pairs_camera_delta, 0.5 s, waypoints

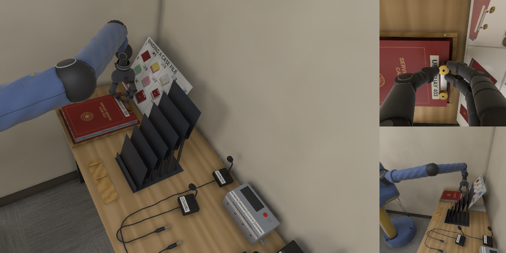R -334 -149 1359, -19 66 73, 86 -25 45, 12, tips 0 -19 177, 15 17 178, -15 15 177. Base. Camera 1014, 18 -66 -73

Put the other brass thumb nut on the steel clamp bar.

position x=+1 y=-2 z=+0 rotation rx=+0.2 ry=-0.2 rz=-0.3 grip=+11 thumb thumb_x=+0 thumb_y=-6 thumb_z=+0 index index_x=+0 index_y=+6 index_z=+0 middle middle_x=+0 middle_y=+6 middle_z=+0 | base forward=+0 left=+0 turn_left=+0.0
